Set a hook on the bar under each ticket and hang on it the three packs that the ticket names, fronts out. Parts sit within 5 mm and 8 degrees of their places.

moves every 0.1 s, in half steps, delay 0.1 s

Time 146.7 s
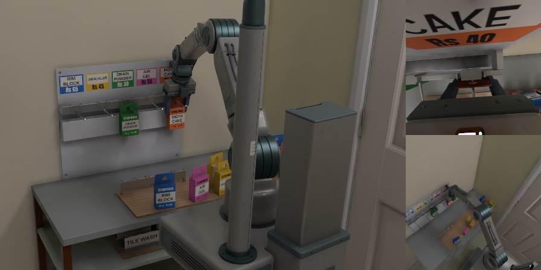C520 R479652722487597522586500550062e516564631

R543480431500518500500
R556486418500544500500
R562496417500570500500
R559506428498588500500
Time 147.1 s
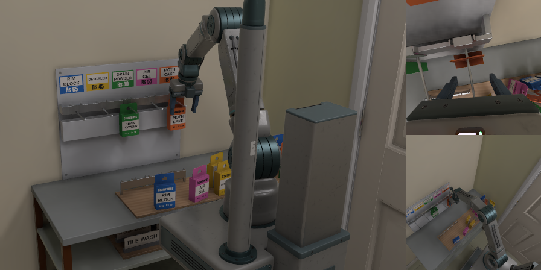C520 R487649709490596524593500537075e519553620

R555512442498596498500
R548518455498598498500
R542520462500598498500
R539522466500600498500
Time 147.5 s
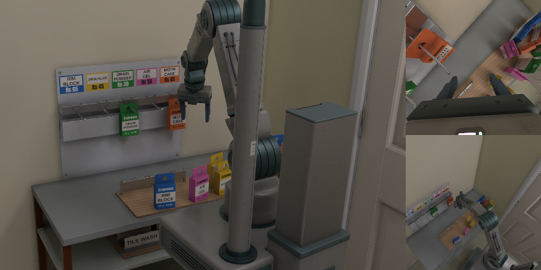C520 R498651696507597525596500472075e513548609

R535524468500600500500
R533526471500600500500
R533524469500598500500
R531526469498598500500
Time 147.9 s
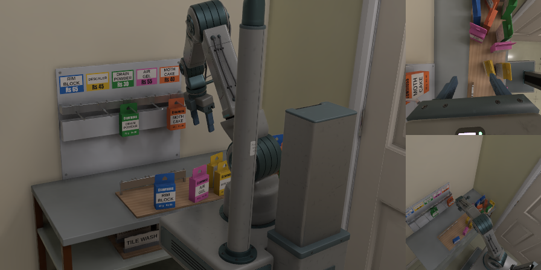C520 R506656690521597514554500416075e504551608

R529528471498598500500
R527532471500598498500
R525534471500596498500
R523536472500588500500
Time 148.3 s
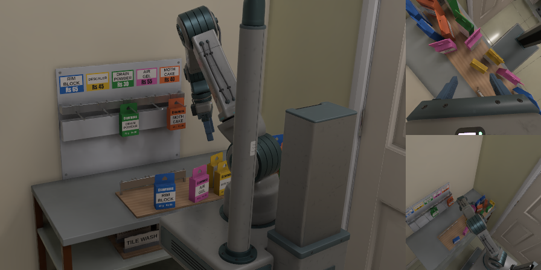C520 R513661683525597496487500401075e497556612

R520538478500576500500
R515534484500554500500
R507528491500530500500
R504516496500512500500
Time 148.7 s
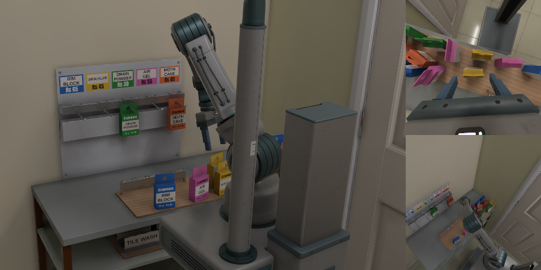C520 R517669679520597484437500422075e494562617

hold
hold
hold
R500510502
R502522502
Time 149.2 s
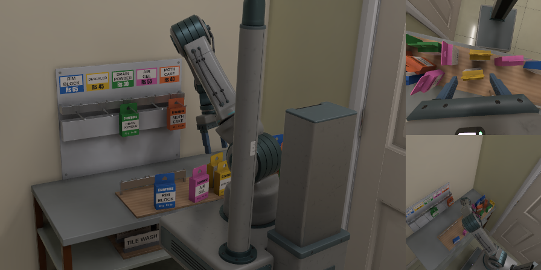C520 R517671678519597483433500426075e494563618

R502544502
R502558502
R500562502
R500554500502500500497
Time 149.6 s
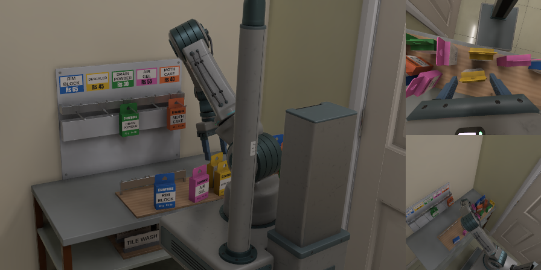C520 R517679678519597482433500426075e492567622

R500540500
R500524500500500500497
R500512502
R500504500500500500497
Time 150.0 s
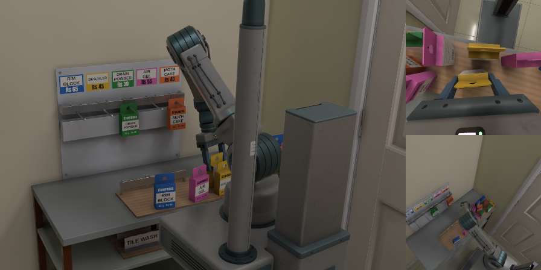C520 R517688679519597483433500426070e491572626

hold
R500498498500500500497
hold
R500500500500500500497
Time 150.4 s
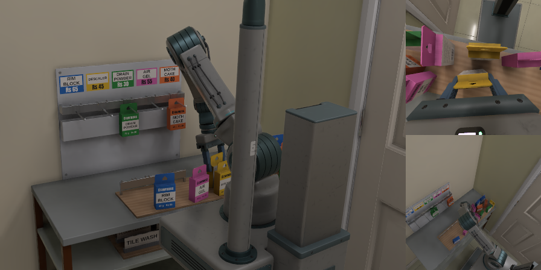C520 R517689679520597483433500426064e491572626

hold
R500498500
R498486500500496500500
R492470497500490500500
R471454491500468500500
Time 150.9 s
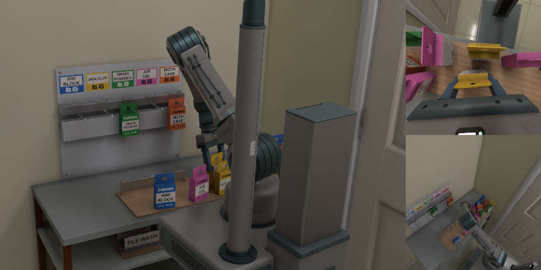C520 R517688679520597483434500425063e491571625

R448446483500442500500
R425446477500420500500
R415450474500408500500
R409454475500404500500
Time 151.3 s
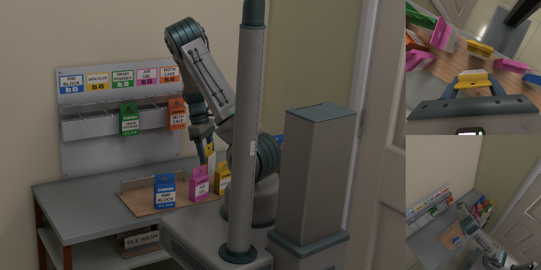C520 R508677675524597491465500406063e490563614

R407454475500402500500
R405454475500402500500
R405454473498402500500
R405454473498404500500
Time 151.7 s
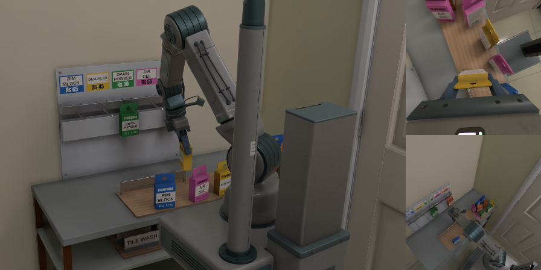C520 R488668670524597510535500406063e492553600

R403456473500404500500
R401456474500402502500
R401454472500402502500
R401454472500402500500
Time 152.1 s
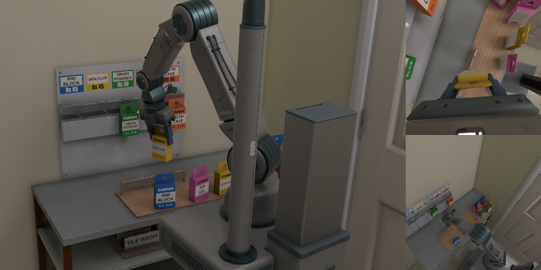C520 R468658664512597523588500452063e498547592

R399456474500404500500
R394462488500408500500
R396470506498414500500
R410486527498436500500
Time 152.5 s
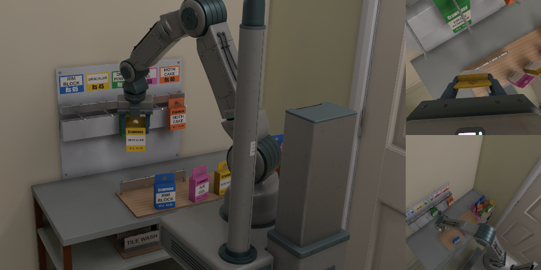C520 R446649659495597526598500519063e502545591

R432498541500460502500
R457504536500482502500
R478506526
R491504513500498500500
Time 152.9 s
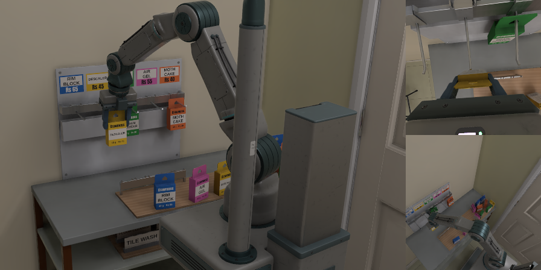C520 R431648665487597522587500550063e497550599

hold
hold
R502498500
hold
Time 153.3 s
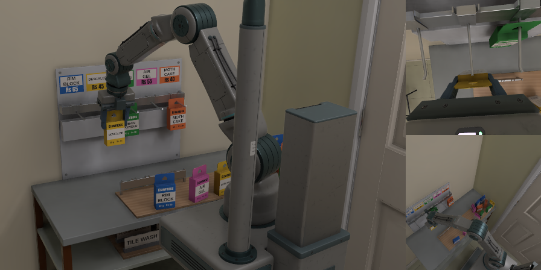C520 R430648667487597522586500551063e496551601

hold
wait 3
R495504511
R490508519
R485514528
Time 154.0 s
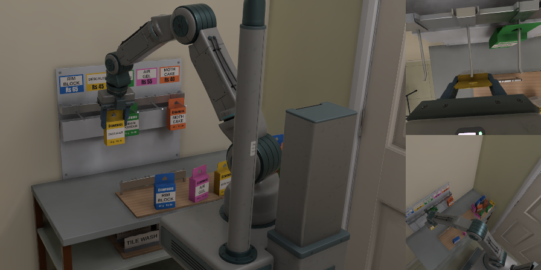C520 R430648668487597522586500551063e496552601

R481514532
R478510538
R476506543
R473502549
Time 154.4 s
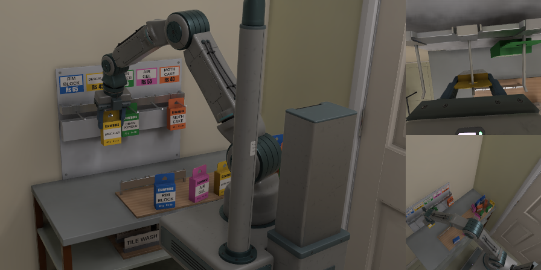C520 R425651675487597522586500550063e492556606

R471500553
R473500549
R480500538
R486500523
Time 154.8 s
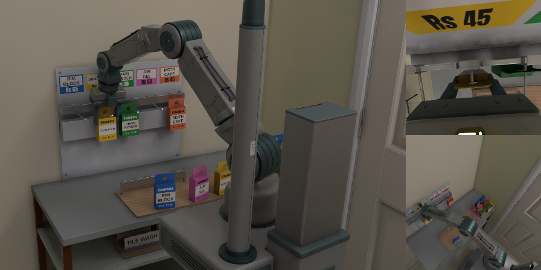C520 R420651685487597522586500550063e487564613

R491502513
R497504506
hold
hold
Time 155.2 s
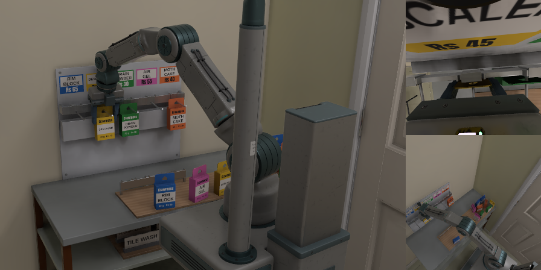C520 R418652688487597522586500550063e485567616

hold
hold
R500500500500500500512
R502498498
R507494489
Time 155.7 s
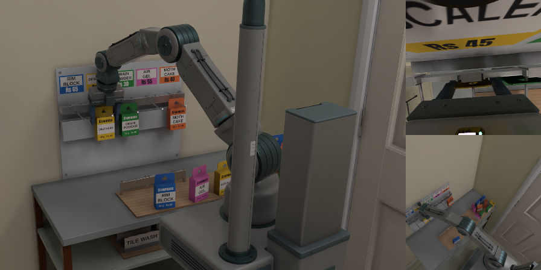C520 R418652688487597522586500550075e485567616

R516490474
R533484446
R549482423
R565486407500504500500
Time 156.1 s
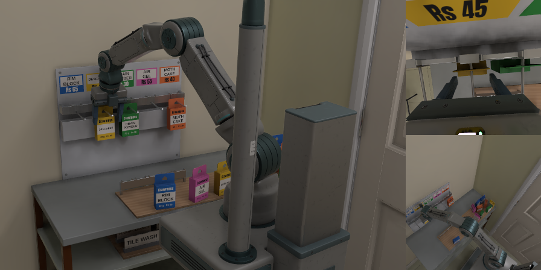C520 R423650680487597522586500551075e488562612

R579498402500506500500
R587516405500508500500
R594532412500508498500
R595548420498510498500
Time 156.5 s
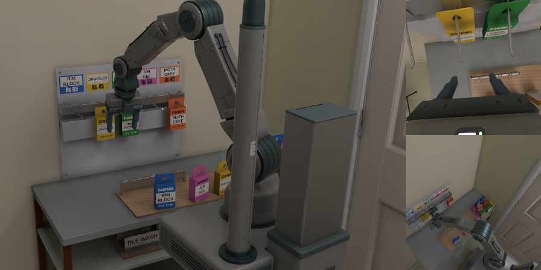C520 R439650661487596523588501547075e500548597

R595556426498512498500
R597560428500512500500
R596560430500512500500
R588554435500512500500
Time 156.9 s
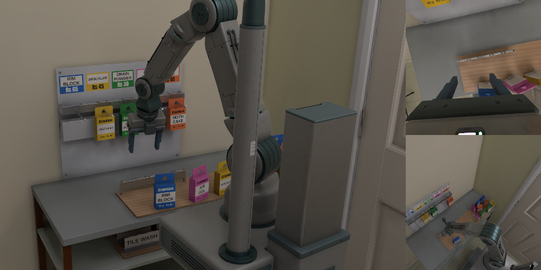C520 R460662645489596524592501540075e508542589

R577548444500510498500
R556534458498506498500
R534522475498504498500
R517510488500502500500
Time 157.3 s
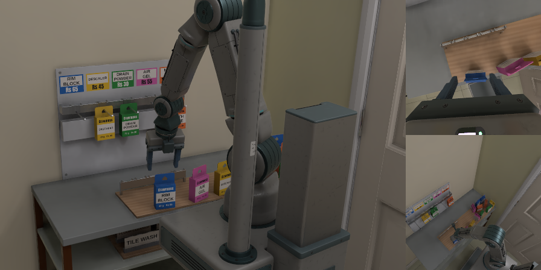C520 R474670635491597524594501534075e511540585

hold
hold
hold
hold
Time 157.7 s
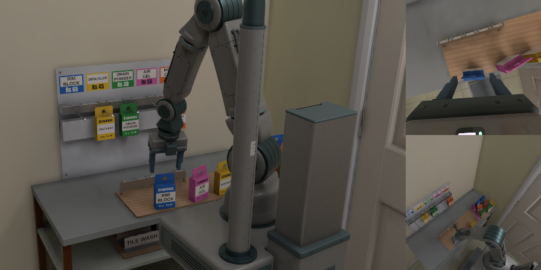C520 R475671634491596525594500533075e511540584

hold
R498516500
R498536500
R498562500
R500574500500500498497
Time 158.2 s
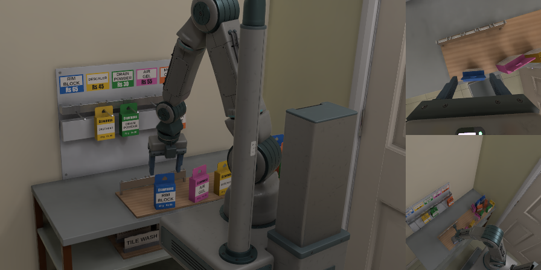C520 R475675634491597525594500534075e508542586

R500564500
R500542500500500500497
R502520500
R502506500500500502497
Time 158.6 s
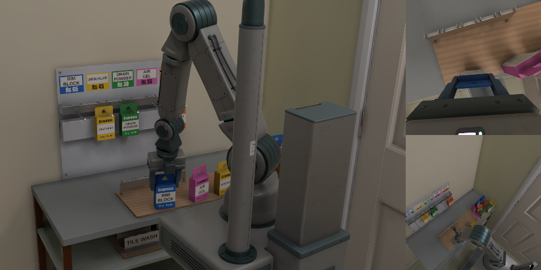C520 R475688634492597524594500534069e495548592

hold
R500498500500500500497
hold
R500500500500500500497
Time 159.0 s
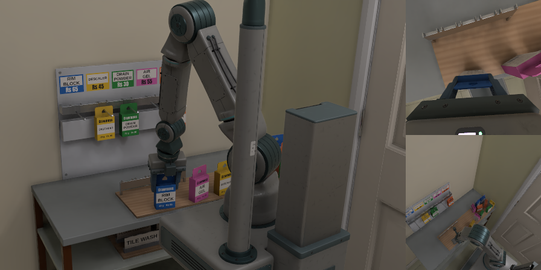C520 R475688634491597524594500534064e495549593

hold
R500498500
R498486500
R490470503
R467452511500498500500
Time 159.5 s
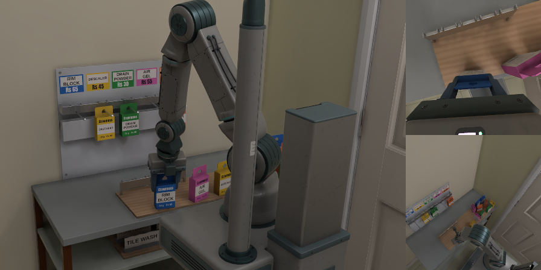C520 R475687634491597524594500533063e496548592

R438438522500494500500
R411434531500492500500
R395438537500492500500
R387440539500490500500
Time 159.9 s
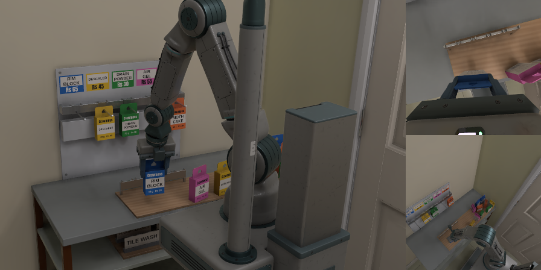C520 R463676638490597524593500537063e501545589

R385440540500490500500
R387440539500490500500
R387440537500490500500e472522525
R389442537500490502500
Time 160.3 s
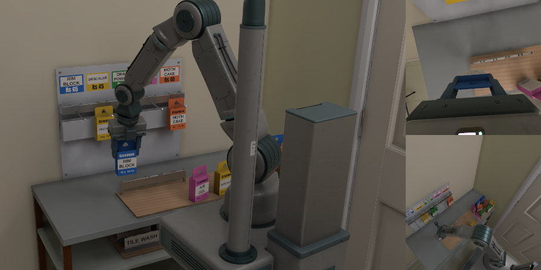C520 R440663646489597523590500543063e497547591

R395444539500492502500
R411452531500492502500
R428460525
R451472517500496502500
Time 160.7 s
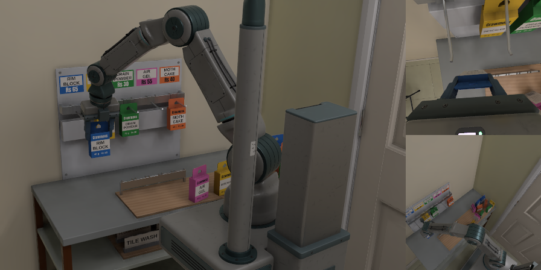C520 R418652653488597522587500549063e490553597

R469484509
R486494505
R496498502
hold
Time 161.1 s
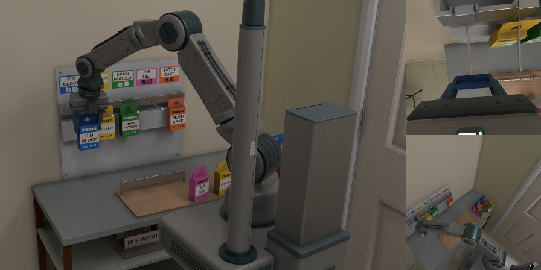C520 R410648655487597522587501550063e487556599

hold
R495502507
R489506515
R486510523
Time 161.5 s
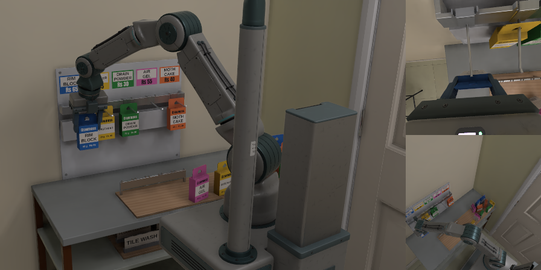C520 R410648656486597522587501550063e486557599

R485510528
R485510528
R483510530
R478506538
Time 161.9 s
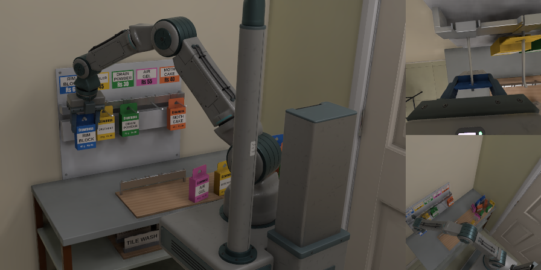C520 R406651662487597522587501550063e483561603

R473502547
R473498549
R476498545
R479498534
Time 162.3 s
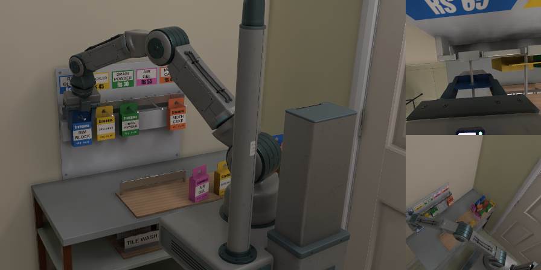C520 R401651671487597522587501550063e479568609

R483500528
R490502519
R495504511
hold
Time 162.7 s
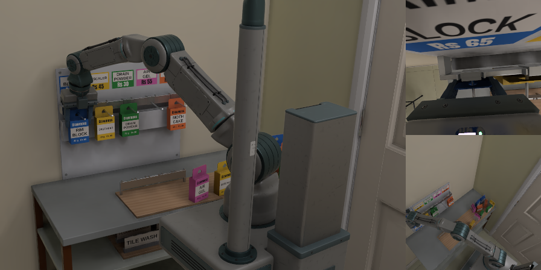C520 R398651676487597522587501550063e476574613

R498500500
hold
hold
R502500500500500500512
R502498498
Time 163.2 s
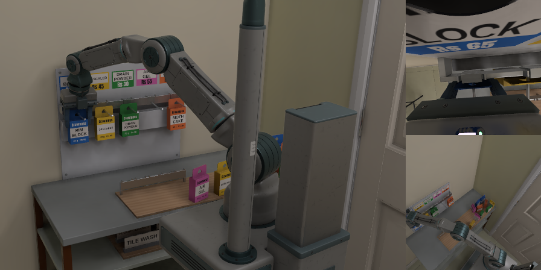C520 R398652676486597522587501550063e475575613

R507496487
R517490472
R537482446
R559476426
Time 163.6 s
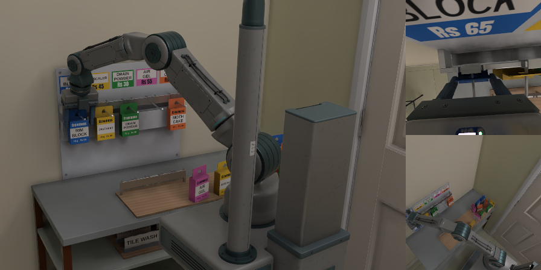C520 R400650673486597522587501550075e477572611

R584482417500496500500
R605492423500494500500
R621510444500492498500
R629524465498490498500
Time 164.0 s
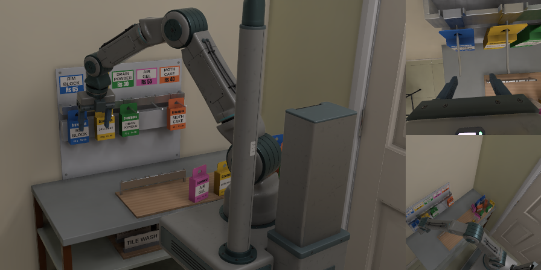C520 R418648657485596522585501553075e490554600

R631536481498488498500
R634540489498488498500
R632540489500488498500
R632538491500488500500
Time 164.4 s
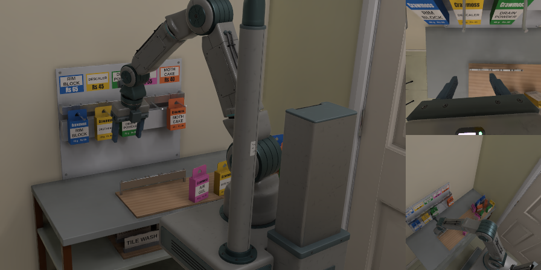C520 R446655653484597520580501560075e506545595

R632538493500488500500
R632540493500488498500
R632540491500488498500
R628538491500488498500
